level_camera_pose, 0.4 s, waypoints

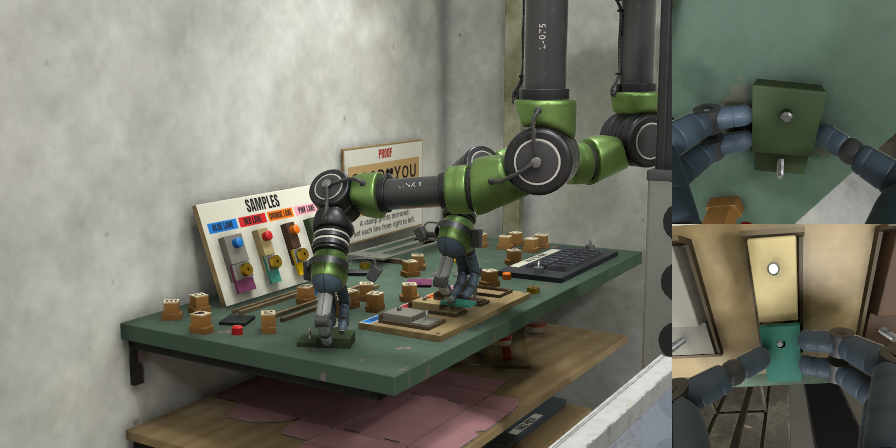R 205 400 1645, -1 100 1, 54 0 84, 21, tips 0 -19 129, 12 19 130, -12 18 131. L -14 429 1509, 1 100 3, -19 3 -98, 46, tips 0 32 130, 12 -31 131, -12 -31 131. Base. Camera 435, 0 16 99, 100 1 0
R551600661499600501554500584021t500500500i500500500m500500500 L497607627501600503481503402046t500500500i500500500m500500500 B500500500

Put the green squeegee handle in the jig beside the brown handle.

R551603661499600501554500584006t500504499i500498499m500498499 L496607627500600503482503402030t500494498i500505499m500504499
